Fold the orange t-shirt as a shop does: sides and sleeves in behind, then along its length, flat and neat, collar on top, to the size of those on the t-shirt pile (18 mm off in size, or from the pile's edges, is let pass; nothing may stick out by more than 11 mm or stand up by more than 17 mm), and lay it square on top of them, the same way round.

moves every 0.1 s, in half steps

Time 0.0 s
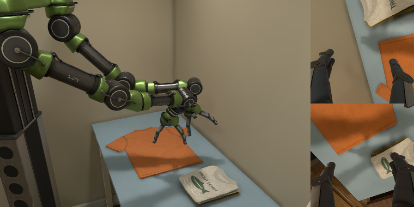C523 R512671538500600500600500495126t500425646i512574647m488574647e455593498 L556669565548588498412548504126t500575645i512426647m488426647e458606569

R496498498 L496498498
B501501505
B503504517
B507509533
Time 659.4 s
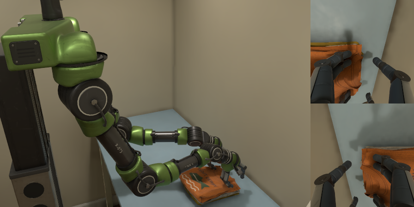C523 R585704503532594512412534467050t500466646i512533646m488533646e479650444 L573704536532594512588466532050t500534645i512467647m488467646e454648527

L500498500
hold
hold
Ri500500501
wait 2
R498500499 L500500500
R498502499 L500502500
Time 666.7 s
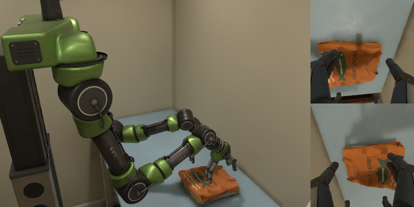C523 R565688493512599504407513465115t500434646i512566647m488566647e472653439 L552687531512599504593487534115t500566646i512435647m488435647e444652526

R462496482497500507500t500498500i500502500m500502500 L459496488497500507500t500503500i500498500m500498500
R469496486497500505500t500495500i500504500m500504500 L465496490t500505500i500496500m500496500
R476498489497500505500 L473498492497500505500m500498500
R485498493t500498500
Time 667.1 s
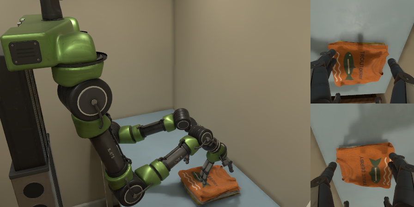C523 R560687491509600503407509465125t500428646i512570647m488570647e469654437 L546687529509600503593490534125t500572646i512430647m488430647e441653526

L493498497
hold
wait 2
R497498501
R495498502t500503500i500497500m500497500 L496498498t500497500i500502500m500503500
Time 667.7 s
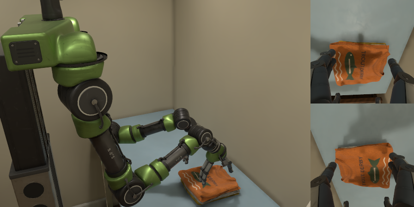C523 R560687491508600503407509465125t500428646i512570647m488570647e469654437 L546687529508600502593491534125t500572646i512430647m488430647e441653526

R491500505t500506502i500496501m500496501 L495500497t500494502i500503501m500504501
R488500508t500503500i500498500m500498500 L491500496t500498500i500502500m500503500
R482500509499500502500t500504499i500497499m500496499 L487500494499500502500t500496499i500503499m500504499
R480500510t500502499i500497499m500497499 L485500493t500498499i500507499m500503499
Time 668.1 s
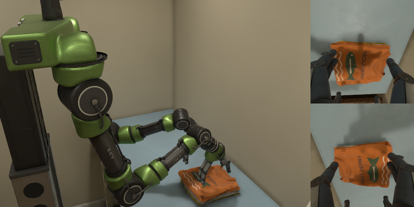C523 R559687492508600503407509465116t500433646i512567647m488567647e468654437 L545687528508600502593491534117t500568646i512433647m488434647e440653526

R479502512498500504500t500504499i500497499m500497499 L484502492500500504500t500497499i500503499m500504499
R478504514t500505500i500496500m500495500 L484504492t500496500i500504500m500505500
R478506514t500505500i500495500m500495500 L484506492t500495500i500504500m500506500
R479508512499500502500t500505500i500491500m500495500 L484508492499500502500t500492500i500505500m500506500
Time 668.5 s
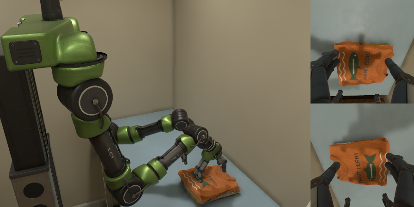C523 R555688494507600502407507465106t500438645i512562647m488561647e467654438 L543688527506600503594493534107t500563646i512439647m488440646e439653526

R480508510t500505500i500495500m500495500 L486508491t500495500i500504500m500506500
R480508510499500502500t500505500i500495500m500495500 L486508491499500502500t500492500i500508500m500506500
R481508509499500502500t500505500i500495500m500495500 L488508492499500502500t500495500i500505500m500506500
R482510509t500505500i500495500m500494500 L487510494t500495500i500508500m500506500
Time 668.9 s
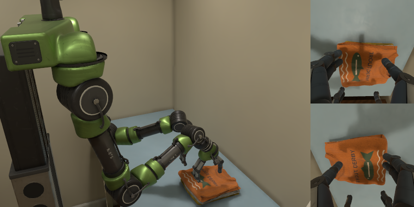C523 R552690496506600502406506465094t500444645i512555647m488555646e466654438 L540690526505600502594494534091t500555646i512446647m488447646e437654526

R483510508501500503500t500505500i500495500m500494500 L487510494499500502500t500495500i500505500m500506500
R483512508t500505500i500495500m500494500 L487512494t500495500i500505500m500506500
R484512506499500502500t500505500i500495500m500494500 L487512494499500502500t500495500i500505500m500506500
R484512506t500505500i500495500m500494500 L487512494t500495500i500505500m500506500
